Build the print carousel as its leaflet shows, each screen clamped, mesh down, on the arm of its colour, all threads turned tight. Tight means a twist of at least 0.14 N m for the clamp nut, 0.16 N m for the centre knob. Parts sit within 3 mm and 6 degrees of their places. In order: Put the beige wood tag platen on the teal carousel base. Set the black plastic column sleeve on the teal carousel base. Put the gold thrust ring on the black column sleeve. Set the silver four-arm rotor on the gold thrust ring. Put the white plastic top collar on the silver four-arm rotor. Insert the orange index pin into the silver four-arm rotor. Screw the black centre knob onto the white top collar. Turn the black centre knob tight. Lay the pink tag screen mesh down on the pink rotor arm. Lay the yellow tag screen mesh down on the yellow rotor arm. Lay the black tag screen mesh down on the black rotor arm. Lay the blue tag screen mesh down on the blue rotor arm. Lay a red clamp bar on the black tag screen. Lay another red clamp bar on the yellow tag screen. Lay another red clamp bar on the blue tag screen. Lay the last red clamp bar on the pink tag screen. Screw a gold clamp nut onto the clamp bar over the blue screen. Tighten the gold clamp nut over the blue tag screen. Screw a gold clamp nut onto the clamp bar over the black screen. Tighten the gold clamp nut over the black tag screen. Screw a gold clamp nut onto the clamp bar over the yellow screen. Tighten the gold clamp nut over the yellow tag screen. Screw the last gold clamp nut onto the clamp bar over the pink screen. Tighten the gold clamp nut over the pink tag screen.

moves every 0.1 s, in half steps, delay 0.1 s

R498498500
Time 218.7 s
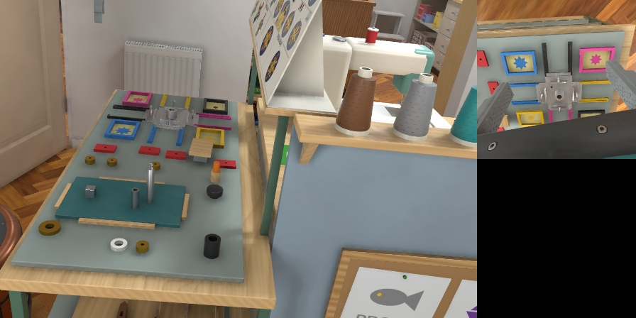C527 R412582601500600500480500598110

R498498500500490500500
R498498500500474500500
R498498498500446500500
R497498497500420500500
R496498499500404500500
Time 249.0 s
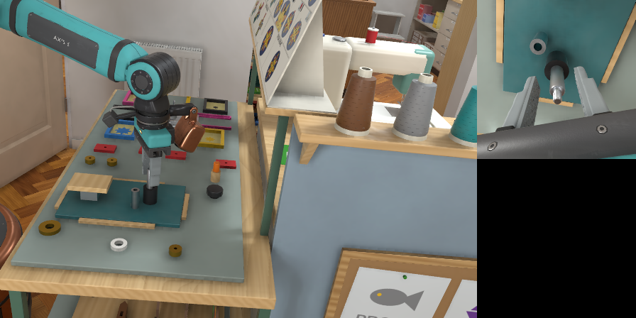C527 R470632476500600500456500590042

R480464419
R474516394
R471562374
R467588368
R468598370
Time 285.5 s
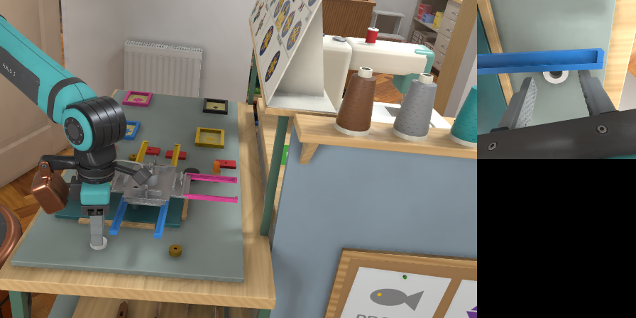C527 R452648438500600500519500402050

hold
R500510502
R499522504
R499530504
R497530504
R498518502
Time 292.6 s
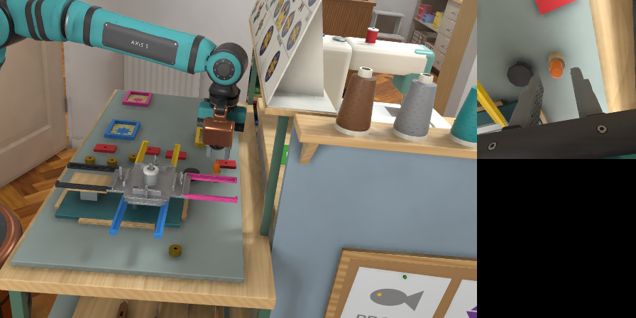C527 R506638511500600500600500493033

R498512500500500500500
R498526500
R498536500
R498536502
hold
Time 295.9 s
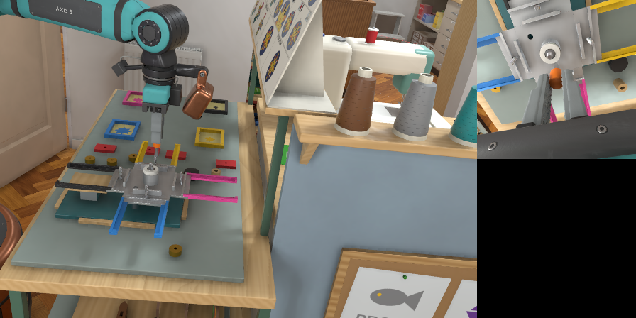C527 R470614476500600501485500599014

R453554459498434500500
R471574477500460500500
R483576487500480500500
R492560494500490500500
R495536497
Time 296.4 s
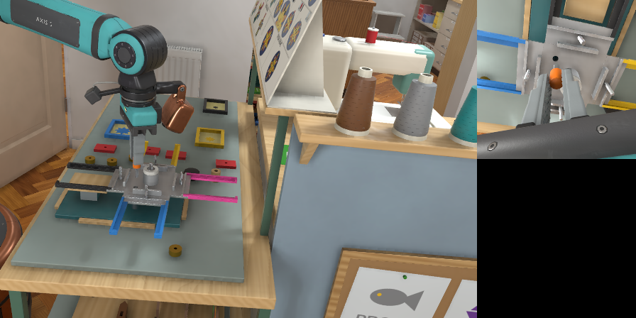C527 R464626470500600500457500590014

hold
hold
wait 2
R498498504
R499500502
R499504502
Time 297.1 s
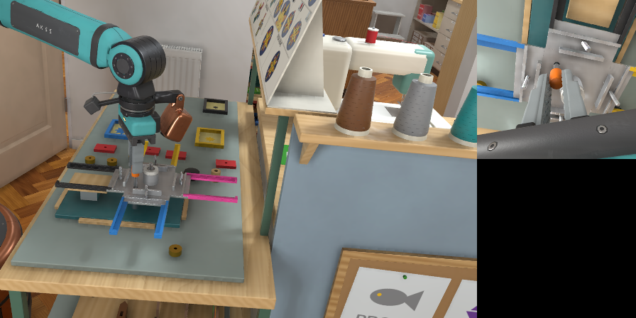C527 R464629470500600500456500590014

R499508502
R499510502
R499512502
R497512501
R497512501
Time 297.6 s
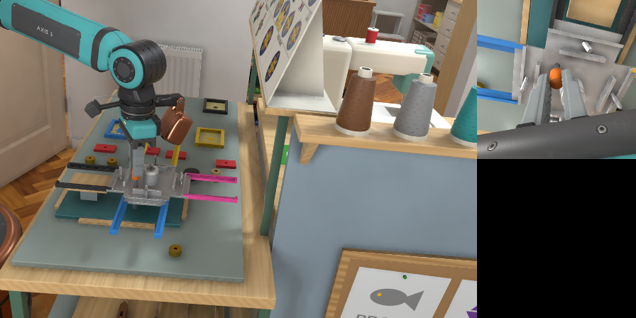C527 R464631470500600500456500590014

R496512503
R496512503
R499512502
R497512501
R497512501
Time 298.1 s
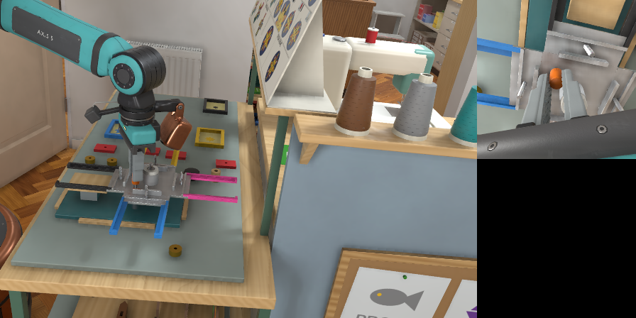C527 R464634470500600500456500590014

R497512501
R497510501
hold
hold
hold
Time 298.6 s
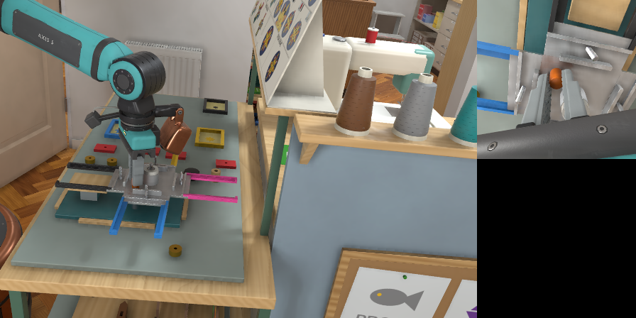C527 R464636470500600500456500590014

R498498504500500500511
hold
hold
hold
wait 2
R497472501
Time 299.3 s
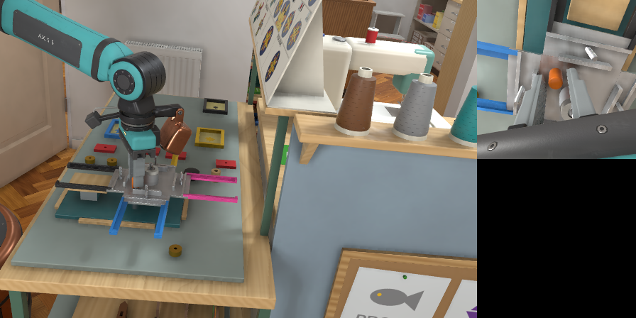C527 R464636470500600500456500590025

R499448502
R505428512500502500500
R517426529500504500500
R539444561500510500500
R561468594500516500530
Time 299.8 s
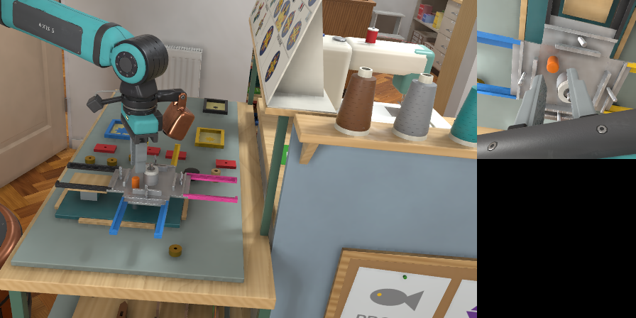C527 R466626473500600500457500590025

R579498619500520500500
R588520633500522500500
R589542636500522500500
R587556633501522498500
R577572620501520498500
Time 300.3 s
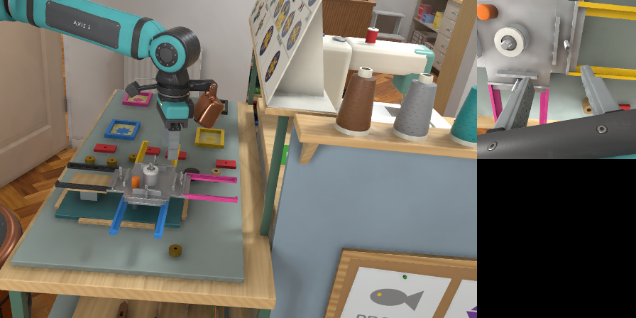C527 R482629496499600500470500595055

R565584602501516498500
R544582571501512498500
R528570544
R511544523
R504522511
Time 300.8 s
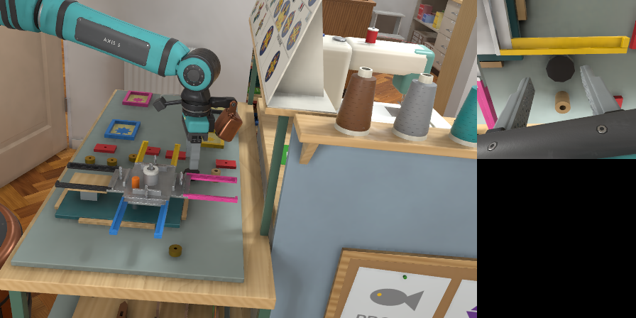C527 R491644510500600500478500597055

hold
R498500502500500500500
hold
hold
hold
hold
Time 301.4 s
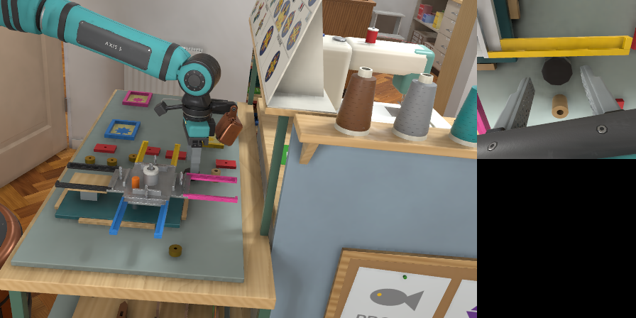C527 R491645510500600500478500598055

R498514502
R497530503500502500500
R497544503
R499544504
R500530502
hold
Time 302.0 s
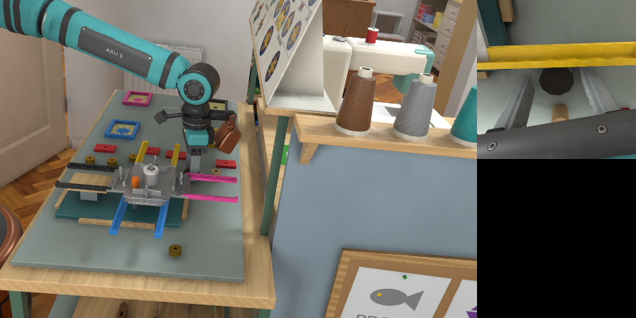C527 R491652510500600500479500598055

hold
hold
R498498502500500500460
R498498502500500500460
R498496502500500500460
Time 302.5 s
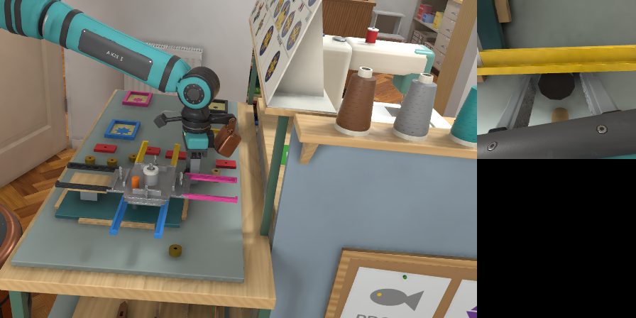C527 R491653510500600500479500598039

R498496502500500500490
R498496502500500500490
R498496502500500500490
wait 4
R498470500
R496440499500496500500
R493396492500484498500
R487370485500466500500
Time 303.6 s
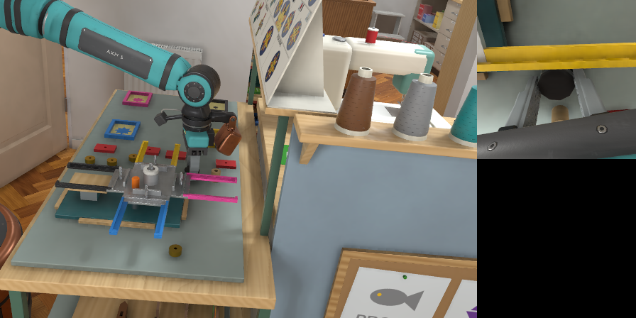C527 R491649510500600500478500598038

R477380466500432500500
R465406448500398500500
R458436435500374500500
R454452430500362500500
R453458430500358500500
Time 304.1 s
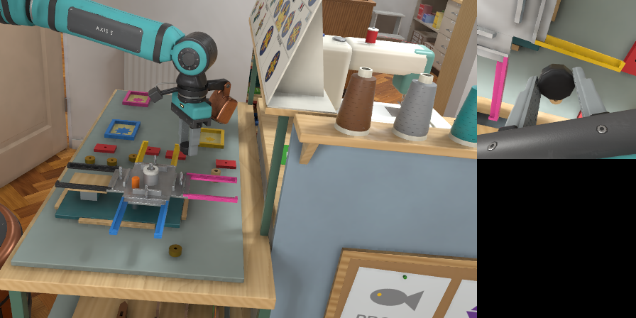C527 R486630502500600500432500573038

R453460429500358500500
R452464428500358500500
R452468428500358500500
R451474429498358500500
R453480431498360500500
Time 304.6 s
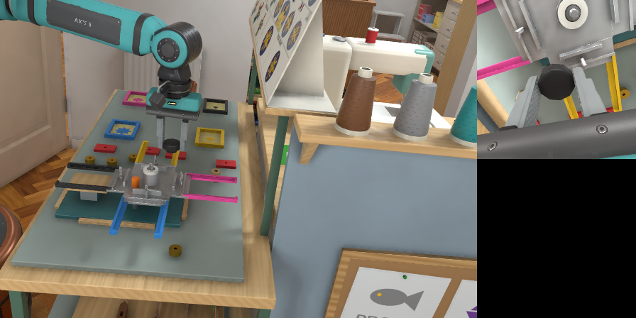C527 R478624489500600501401500489038

R456488434498366500500
R463500446500392500500
R474512462500422500500
R484514478499456502500
R492510491499478501500
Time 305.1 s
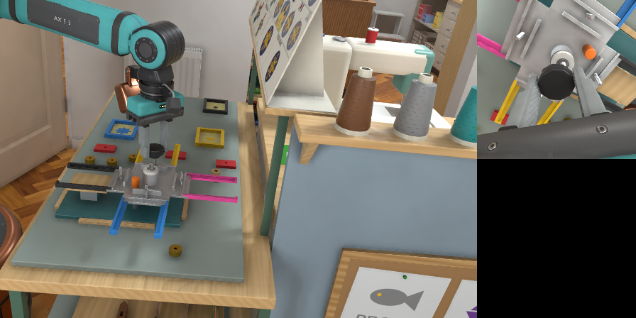C527 R471623478500600501434501425038

hold
hold
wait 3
R498498501
R498502501
R497506502
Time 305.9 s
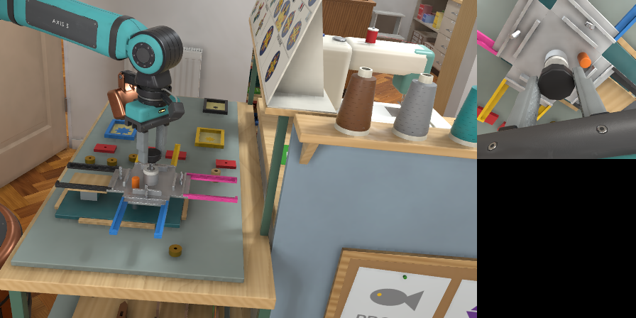C527 R471625477500600500439500421038

R496508501
R496510501
R497510500
R498510501
R498508501
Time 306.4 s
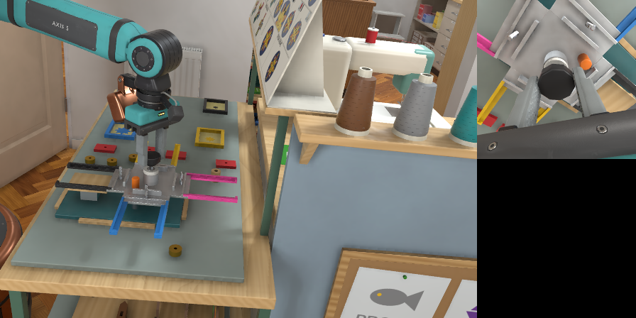C527 R470627477500600500439500421038

hold
hold
hold
R498498501499546498500
R498498501499590498500
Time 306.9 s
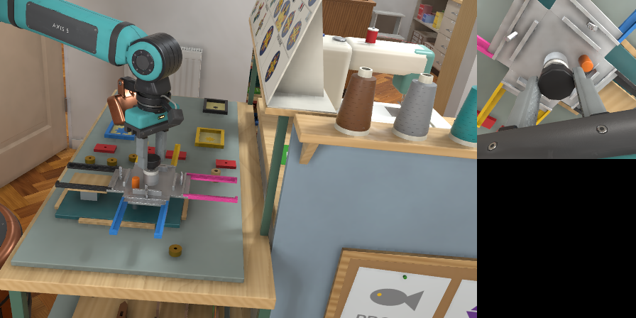C527 R470628477500600500439500421038

R498498501499630498500
R499498501500648500500
R499498502500654500500
R497498501500656500500
R498498502500656500500
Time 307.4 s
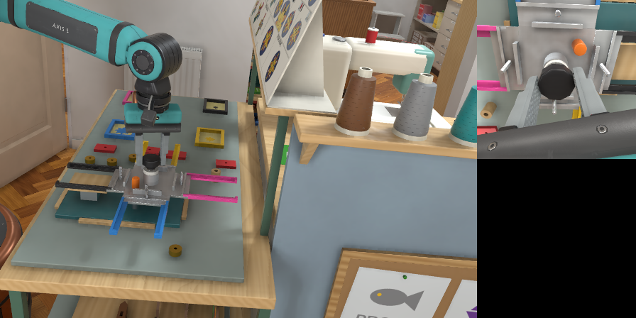C527 R471628477500600500400500492038

R498498500500656500500
R498498500498656500500
R498498501498656501500
R498498501500658500500
R497498500500658500500
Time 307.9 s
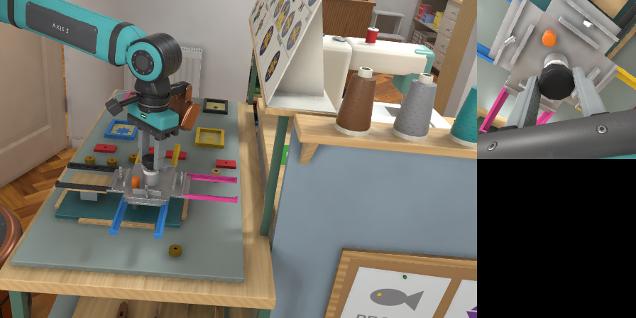C527 R471628477500600500441500581038

R497498501498658499500
R497498501498656499500
R498498502498656500500
R498498502500656500500
R498498501500656500500
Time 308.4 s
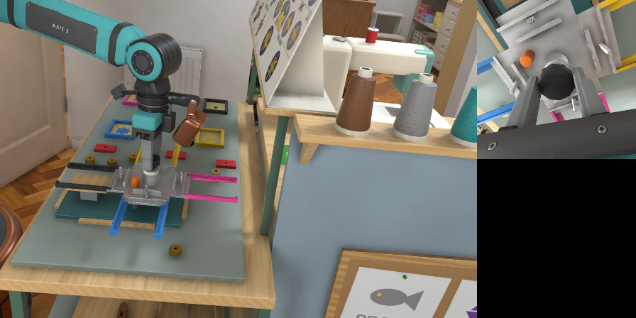C527 R471628477500600500538500592038

R498498501500656500500
R498498501498656501500
R499498502499658502500
R497498501499658502500
R498498501500658500500
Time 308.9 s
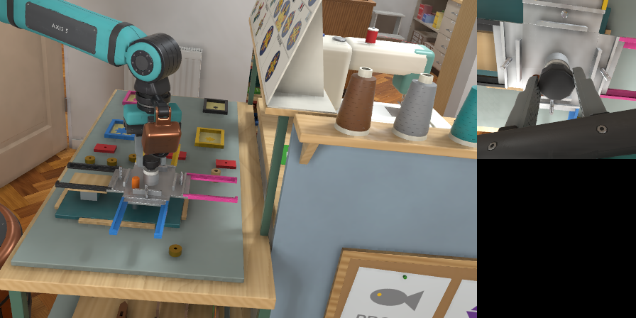C527 R471628477500600500599500516038

R498498502500656500500
R498498502500656500500
R499498503501656502500
R498498501500656500500
R499498501500600500500
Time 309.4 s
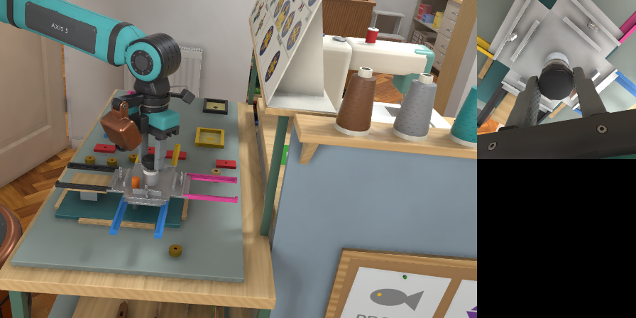C527 R470628477500600500565500424038

R499498502500512500500
R499498502502428501510
R499498502500376500500
R499498502500352500500
R496496502500344500500
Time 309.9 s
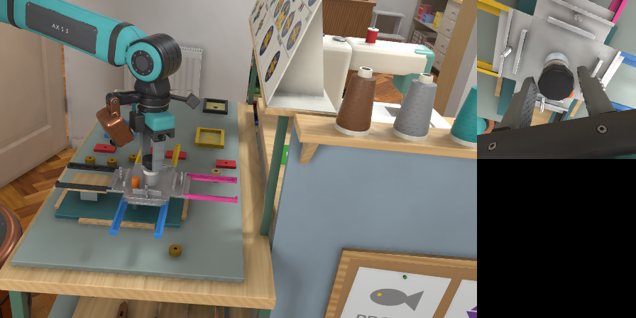C527 R471629477500600500571500429048

R496496501500342500500
R496496502500344500500
R498496501500344500500
R498496502500344500500
R498496502500344498500
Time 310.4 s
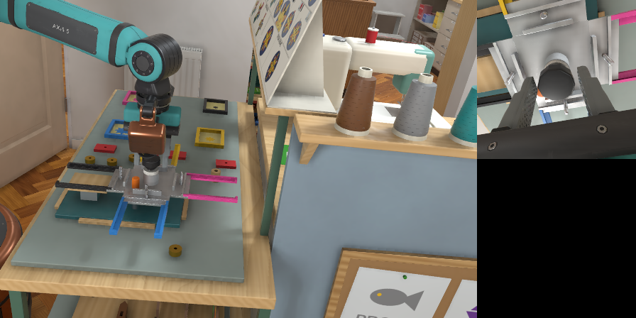C527 R471628477500600500597500523048

R497498501501344498500
R497498501501344498500
R497496500500344500500
R498496501500342500500
R498496501500342500500
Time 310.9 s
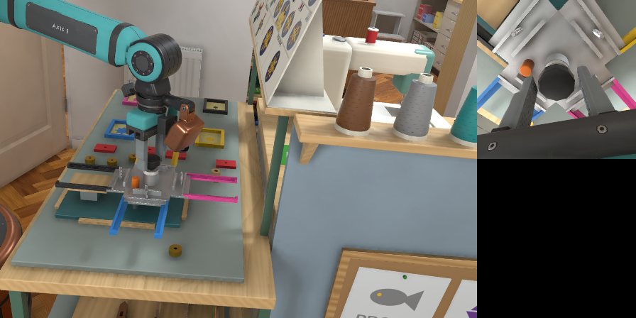C527 R471628477500600500531500595048

R498498502500342500500
R498498502500344500500
R498498502500344500500
R497496501502344501500
R497496501502344501500
